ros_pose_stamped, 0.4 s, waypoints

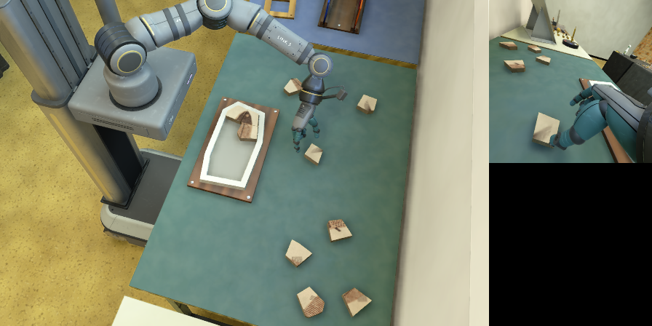R 566 9 61, 35 -23 -91, -55 -83 0, 42, tips 13 2 105, 13 77 105, 5 36 62. Base. Camera 561 -627 1025, -13 47 -87, 96 27 0
pose: {position: {x: 0.5658, y: 0.0090, z: 0.0607}, orientation: {x: 0.935, y: -0.283, z: 0.205, w: 0.062}}
gripper: {position: 0.0421}
thumb: {thumb_x: 0.0127, thumb_y: 0.0019, thumb_z: 0.1045}
index: {index_x: 0.0126, index_y: 0.0769, index_z: 0.1051}
middle: {middle_x: 0.0052, middle_y: 0.0364, middle_z: 0.0624}
base: {forward: 0.0000, left: 0.0000, turn_left: 0.000}

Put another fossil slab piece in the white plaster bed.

pose: {position: {x: 0.5905, y: 0.0079, z: 0.0415}, orientation: {x: 0.934, y: -0.210, z: 0.282, w: 0.062}}
gripper: {position: 0.0418}
thumb: {thumb_x: 0.0129, thumb_y: 0.0020, thumb_z: 0.1047}
index: {index_x: 0.0132, index_y: 0.0766, index_z: 0.1055}
middle: {middle_x: 0.0052, middle_y: 0.0365, middle_z: 0.0628}
base: {forward: -0.0002, left: 0.0000, turn_left: 0.000}
